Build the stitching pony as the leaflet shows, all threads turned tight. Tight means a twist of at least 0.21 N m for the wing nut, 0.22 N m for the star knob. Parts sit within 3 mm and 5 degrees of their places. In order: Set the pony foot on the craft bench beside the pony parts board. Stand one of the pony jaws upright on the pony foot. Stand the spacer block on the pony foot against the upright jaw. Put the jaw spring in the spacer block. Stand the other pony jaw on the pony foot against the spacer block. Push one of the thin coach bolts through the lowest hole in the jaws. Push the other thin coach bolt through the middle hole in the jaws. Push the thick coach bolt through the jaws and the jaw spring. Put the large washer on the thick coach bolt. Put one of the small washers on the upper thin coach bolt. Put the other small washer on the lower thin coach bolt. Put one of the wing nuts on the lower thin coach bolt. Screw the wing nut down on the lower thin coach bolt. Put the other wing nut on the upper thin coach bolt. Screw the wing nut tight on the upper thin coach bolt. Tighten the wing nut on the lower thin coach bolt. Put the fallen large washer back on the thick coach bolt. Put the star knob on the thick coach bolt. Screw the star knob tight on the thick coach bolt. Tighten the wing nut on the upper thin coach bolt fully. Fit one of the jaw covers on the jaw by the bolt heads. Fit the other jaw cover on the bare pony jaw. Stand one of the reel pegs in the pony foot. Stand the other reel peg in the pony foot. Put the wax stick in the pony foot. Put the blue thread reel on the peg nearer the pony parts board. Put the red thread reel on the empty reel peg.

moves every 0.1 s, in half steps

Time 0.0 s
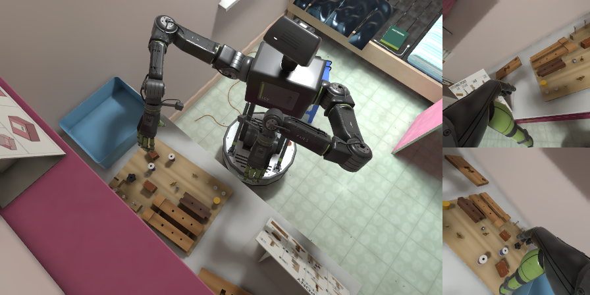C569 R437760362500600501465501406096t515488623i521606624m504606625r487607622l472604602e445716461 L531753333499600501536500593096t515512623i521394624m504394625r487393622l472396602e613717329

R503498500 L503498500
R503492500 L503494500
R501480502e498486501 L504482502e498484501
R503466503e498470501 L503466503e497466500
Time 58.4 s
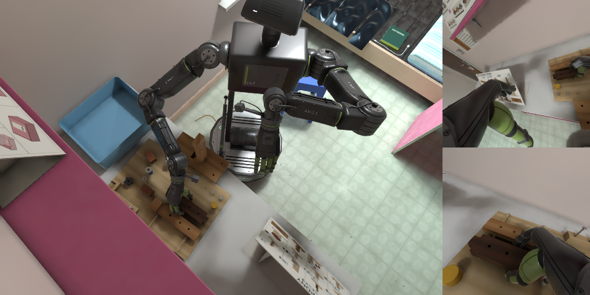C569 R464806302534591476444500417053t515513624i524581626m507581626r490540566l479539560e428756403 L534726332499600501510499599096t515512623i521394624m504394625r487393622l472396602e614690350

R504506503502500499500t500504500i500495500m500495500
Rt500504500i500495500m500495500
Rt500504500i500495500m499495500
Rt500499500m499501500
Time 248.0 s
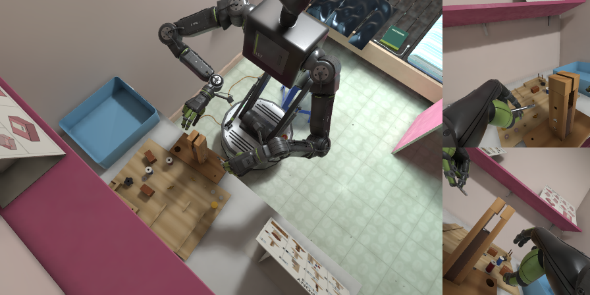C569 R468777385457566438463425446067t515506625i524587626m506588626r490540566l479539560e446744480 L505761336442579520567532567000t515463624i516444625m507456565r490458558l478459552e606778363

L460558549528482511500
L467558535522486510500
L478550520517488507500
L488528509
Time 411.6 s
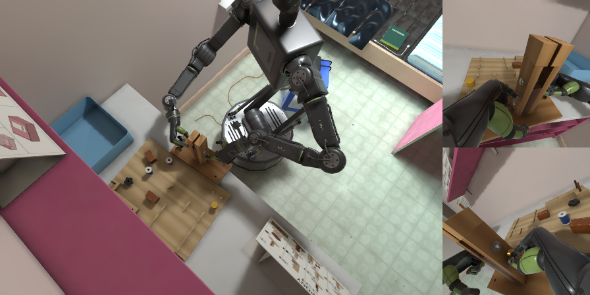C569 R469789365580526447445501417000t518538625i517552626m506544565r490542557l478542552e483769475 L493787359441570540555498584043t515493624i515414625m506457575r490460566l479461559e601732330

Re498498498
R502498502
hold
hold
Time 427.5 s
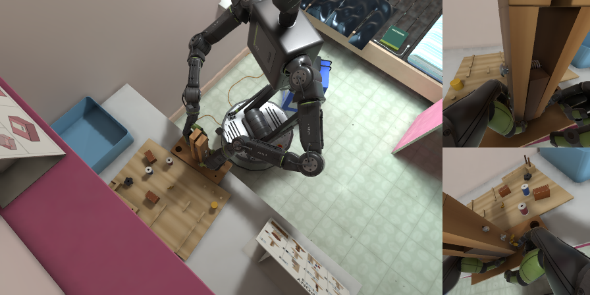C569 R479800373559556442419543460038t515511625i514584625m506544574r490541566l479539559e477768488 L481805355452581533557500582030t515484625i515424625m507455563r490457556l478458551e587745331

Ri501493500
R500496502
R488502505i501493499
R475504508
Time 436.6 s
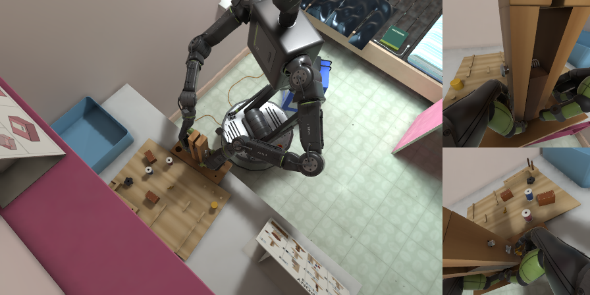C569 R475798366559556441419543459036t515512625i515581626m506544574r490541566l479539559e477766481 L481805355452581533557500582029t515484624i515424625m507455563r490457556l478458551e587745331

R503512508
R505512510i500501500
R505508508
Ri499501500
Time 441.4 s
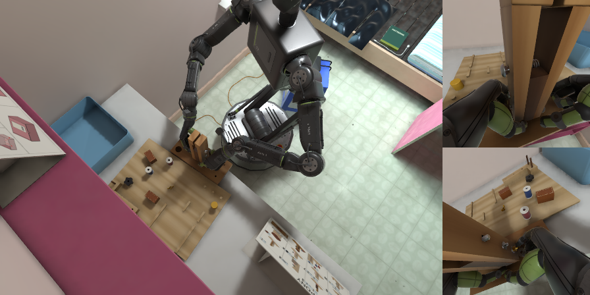C569 R475801368559556442419543459037t515511625i515583625m506544574r490541566l479539559e477767482 L481805355452581533557500582029t515484624i515424625m507455563r490457556l478458551e587745331

R478486524i500498500e484488519
R495474534i500498500
R521464532
R533472515i500501500
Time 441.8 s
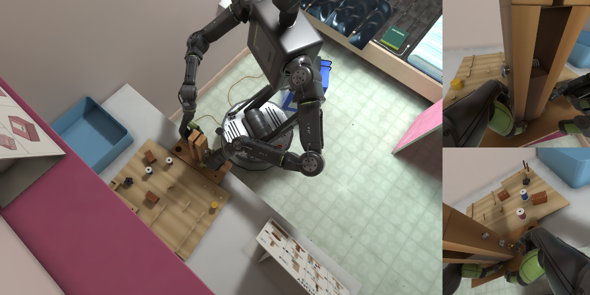C569 R476796374559556441419543460036t515511625i515581625m506544574r490541566l479539559e474766488 L481805355452581533557500582029t515484624i515424625m507455563r490457556l478458551e587745331

R531488495i500501500
R519496490
R506498499
hold
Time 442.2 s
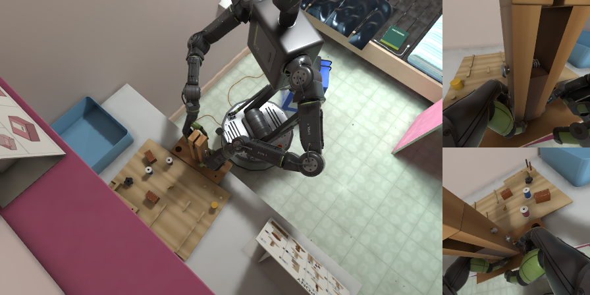C569 R479795372559556442419543460037t515511625i515582625m506544574r490541566l479539559e475766487 L481805355452581533557500582029t515484624i515424625m507455563r490457556l478458551e587745331

hold
R496496496
R493492489
R491490485
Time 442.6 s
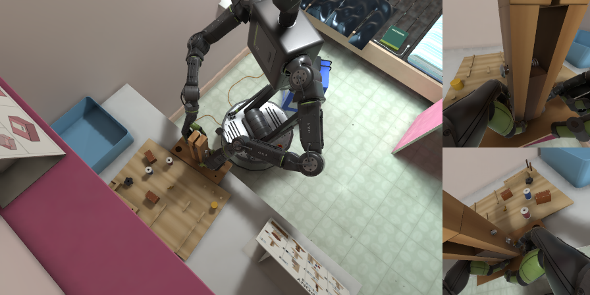C569 R478794371559556442419543460036t515511625i514581625m506544574r490541566l479539559e475766486 L481805355452581533557500582029t515484624i515424625m507455563r490457556l478458551e587745331

R489494485
R489498487i501502500
R491502487i501503500
R495502492i501504500
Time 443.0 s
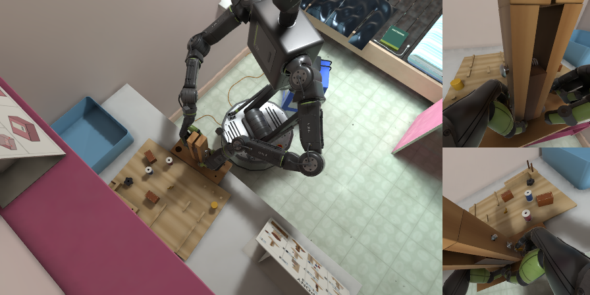C569 R475795368559556442419543460034t515512625i515577625m506544574r490541566l479539559e475765483 L481805355452581533556500583029t516484624i515424625m507455563r490457556l478458551e587745331

R498500498i501506501
Ri501508501
Ri501508501
Ri500507500
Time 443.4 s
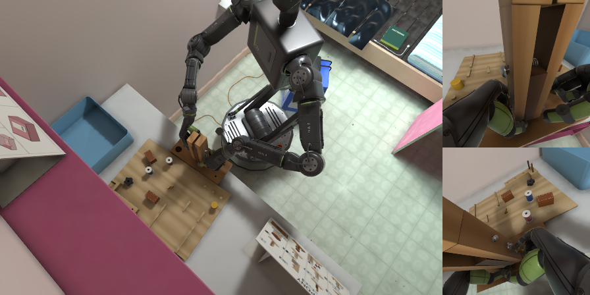C569 R475795368559556442419543460036t515512625i516580626m506544574r490541566l479539559e475765482 L481805355452581533556500583029t516484624i515424625m507455563r490457556l478458551e587745331

R500500502i500507500 Lt499488498
R496506498
R494510496i500507500
R496514496i500509500
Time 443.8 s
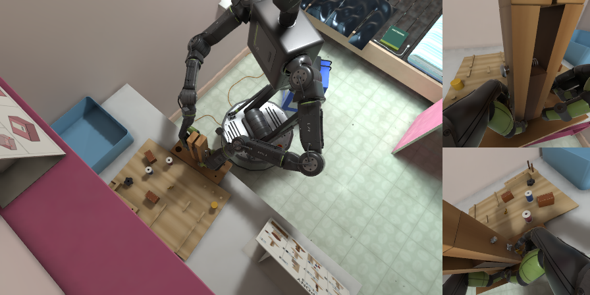C569 R475796367559556441419543459034t515512625i516577626m506544574r490541566l479539559e476765482 L481805355452581533556500583029t515483624i515424625m507455563r490457556l478458551e587745331

R498518498
R502520500i499512499
R504520504i498510499
R505514508i498504499
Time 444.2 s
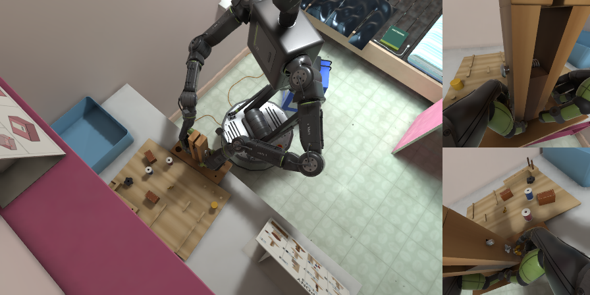C569 R475800367559556441419543460040t515512625i515589625m506544574r490541566l479539559e477766481 L481805355452581533557500582029t515484624i515424625m507455563r490457556l478458551e587745331

R505512510i498500500
R505502506i500495500
Ri500493501
Ri501492501
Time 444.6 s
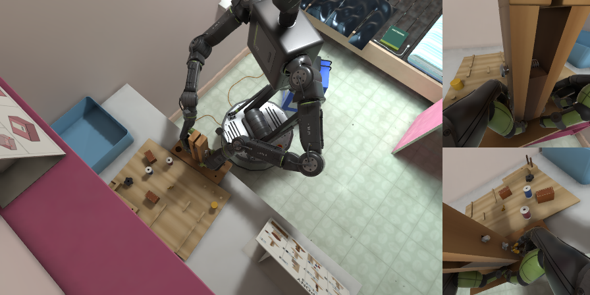C569 R475801368559556441419543460040t515511625i514587625m506544574r490541566l479539559e477767482 L481805355452581533557500582029t515484624i515424625m507455563r490457556l478458551e587745331

Ri501492501
Ri501492500
R497496506
R485492515
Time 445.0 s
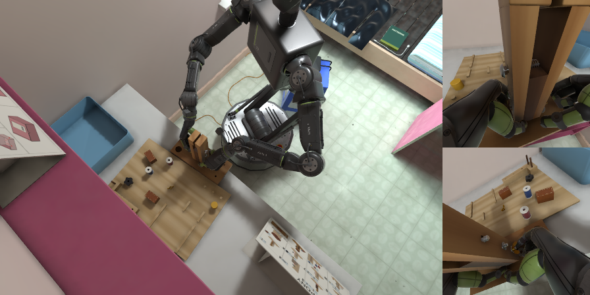C569 R475801368559556442419543460035t515511625i515579625m506544574r490541566l479539559e477767482 L481805355452581533557500582029t515484624i515424625m507455563r490457556l478458551e587745331

R480484526e484488521
R499472534i500502500
R524466530i500503500
R533478511
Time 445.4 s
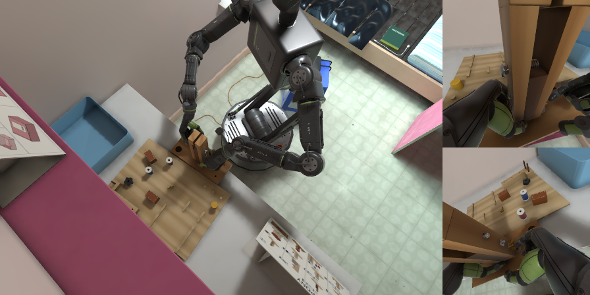C569 R476795374559556441419543460036t515512625i515581625m506544574r490541566l479539559e474766488 L481805355452581533557500582029t515484624i515424625m507455563r490457556l478458551e587745331

R529492494
R517498491
hold
hold
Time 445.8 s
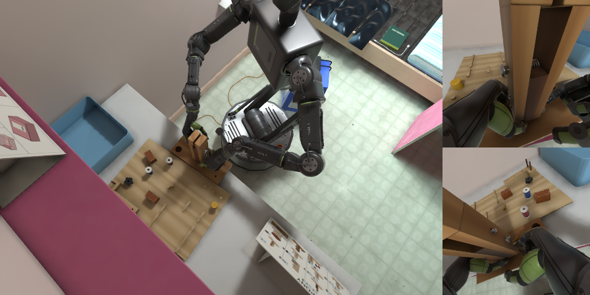C569 R479795372559556442419543460037t515512625i515582625m506544574r490541566l479539559e475766487 L481805355452581533557500582029t515484624i515424625m507455563r490457556l478458551e587745331

hold
hold
R496494496
R493490491
R491490487
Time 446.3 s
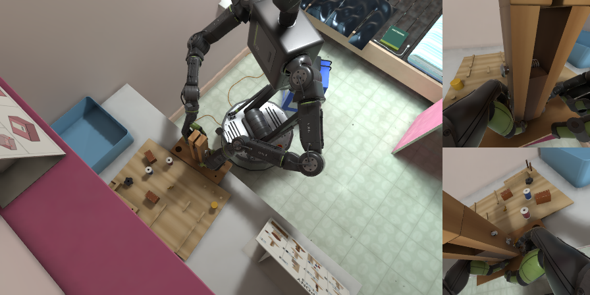C569 R478794371559556442419543459037t515512625i515582625m506544574r490541566l479539559e475765486 L481805355452581533557500582029t515484624i515424625m507455563r490457556l478458551e587745331

R491496487
R491500487
R491504489
hold
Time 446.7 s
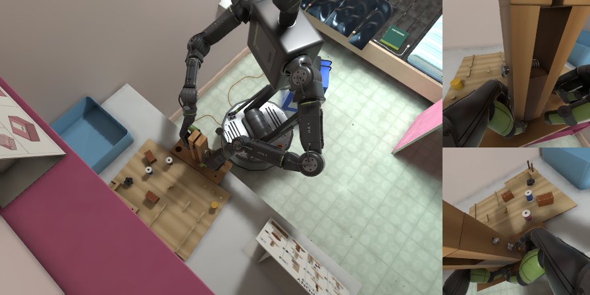C569 R476795368559556442419543459037t515512625i515582625m506544574r490541566l479539559e475764482 L481805355452581533557500582029t515484624i515424625m507455563r490457556l478458551e587745331

hold
R500498502
hold
hold
R500502500
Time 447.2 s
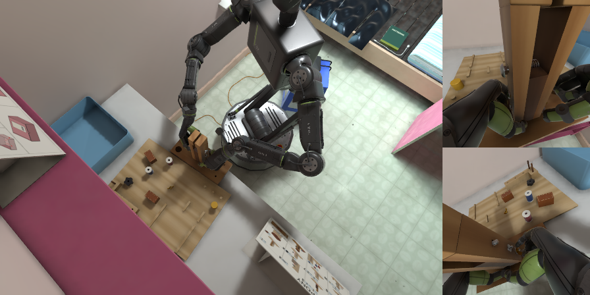C569 R475795368559556441419543460037t515512625i515582625m506544574r490541566l479539559e476764482 L481805355452581533557500582029t515484624i515424625m507455563r490457556l478458551e587745331

R496508496
R496512496
R500512498
R502512502
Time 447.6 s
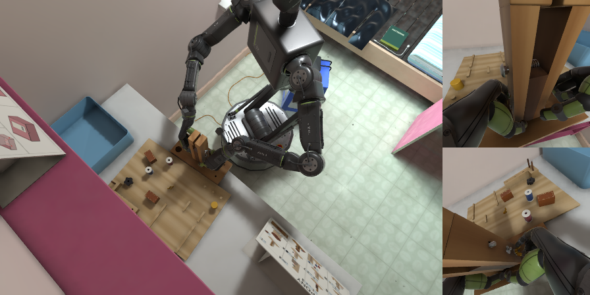C569 R474798367559556441419543460037t515512625i515581625m506544574r490541566l479539559e476765481 L481805355452581533557500582029t515484624i515424625m507455563r490457556l478458551e587745331

R504512504
R503512508
R505514510i499501500
R505510508
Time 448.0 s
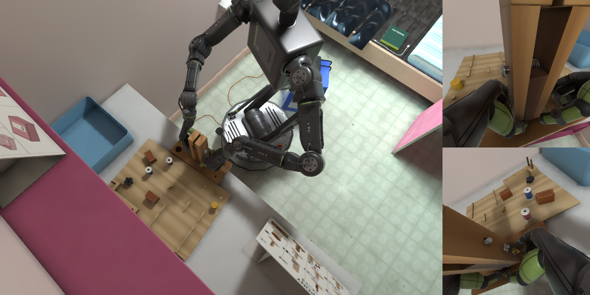C569 R475800367559556441419542459036t515512625i516581625m506544574r490541566l479539559e477766482 L481805355452581533557500582029t515484624i515424625m507455563r490457556l478458551e587745331

hold
hold
Ri498500500
hold
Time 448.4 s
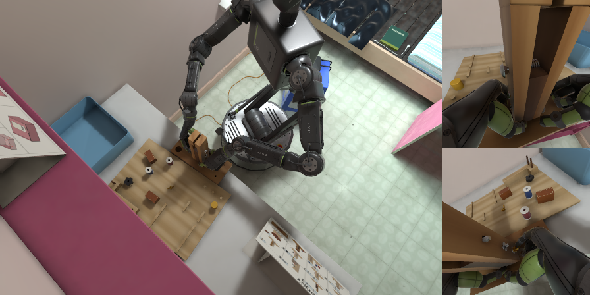C569 R475801368559556441419542459037t515512625i515582625m506544574r490541566l479539559e477767482 L481805355452581533557500582029t515484624i515424625m507455563r490457556l478458551e587745331

R497498506
R485494513
R480486524i499499500
R499472534e481492531
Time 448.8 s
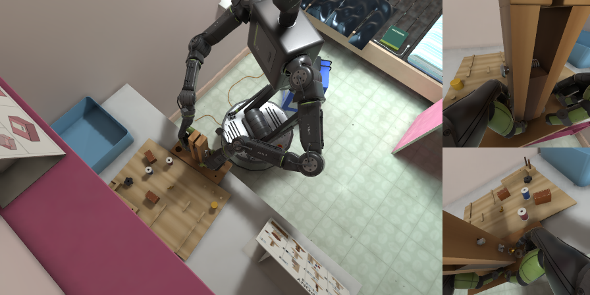C569 R473800370559556442419543460037t515511625i514583625m506544574r490541566l479539559e476766484 L481805355452581533557500582029t515484624i515424625m507455563r490457556l478458551e587745331

R523464534i501499500
R533476515
R531490495
R519496490
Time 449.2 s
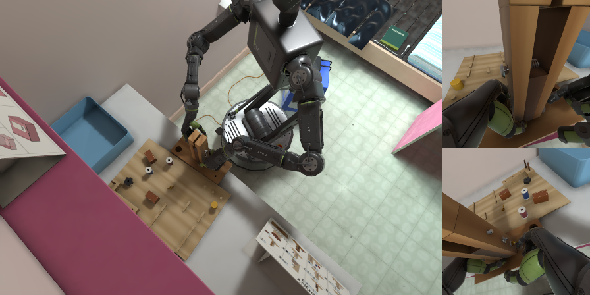C569 R478795373559556441419543460037t515511625i515582625m506544574r490541566l479539559e475766488 L481805355452581533557500582029t515484624i515424625m507455563r490457556l478458551e587745331

hold
hold
R500498504
hold
